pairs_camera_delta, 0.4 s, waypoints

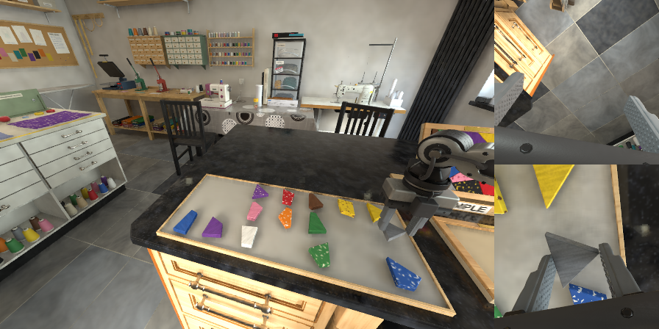R 359 150 441, 1 86 51, 96 13 -24, 49. L -312 -3 -36, 0 86 51, -92 20 -34, 110. Base. Head -23 31. Camera 412, 0 -86 -51

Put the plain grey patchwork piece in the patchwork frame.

R: position x=+37 y=-1 z=-26 rotation rx=+0.1 ry=-15.4 rz=-9.1 grip=-4 | L: position x=+0 y=+0 z=+0 | base forward=+0 left=+0 turn_left=+0.0
